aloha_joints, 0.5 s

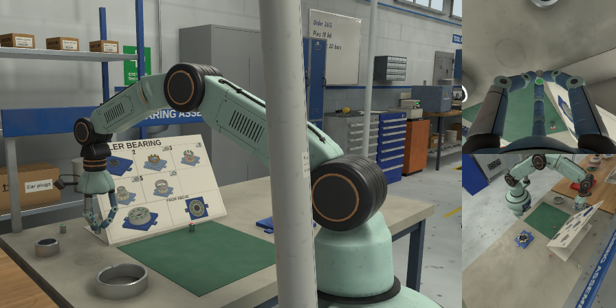R joints -14 50 58 -2 65 71, 627 156 952, 1 0 -100, 55 -83 0, 13, tips 0 -14 146, 13 8 146, -12 7 146. Torso joints 294. Base. Camera -395 631 1327, 72 -68 -17, -69 -73 1
[-0.240, 0.879, 1.018, -0.028, 1.127, 1.236, 0.09, 0.000, -0.014, 0.146, 0.013, 0.008, 0.146, -0.012, 0.007, 0.146, 0.294, 0.000, 0.000, 0.000]

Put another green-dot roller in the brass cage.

[-0.095, 0.658, 1.394, -0.012, 0.972, 0.953, 0.00, 0.000, -0.004, 0.142, 0.000, 0.000, 0.140, 0.000, 0.001, 0.140, 0.294, 0.000, 0.000, 0.000]
